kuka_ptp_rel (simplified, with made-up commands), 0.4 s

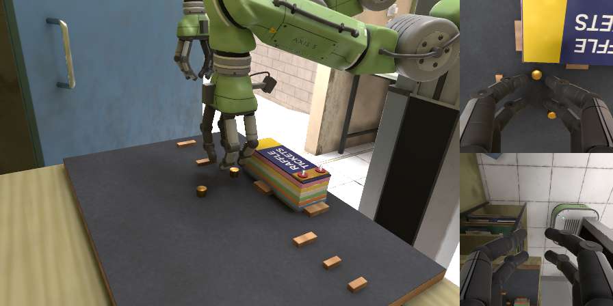R joints 32 -16 69 61 114 163 -105, 422 -380 1016, 0 14 -99, -100 -5 0, 23, tips 18 -20 147, 18 20 147, -18 20 147, -18 -20 147. L joints -24 20 26 60 129 136 63, 545 -7 962, -1 0 -100, -1 100 0, 22, tips 18 19 147, 18 -19 146, -18 -19 147, -18 19 147. Torso joints 824. Base. Camera 838 465 1235, -48 -76 -43, -86 51 6

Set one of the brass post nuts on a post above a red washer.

R: GRIP(23.0)
L: PTP_REL {A1 -0.07, A2 0.17, A3 -1.01, A4 0.01, A5 0.84, A6 -1.58, A7 1.10}
L: GRIP(22.5)
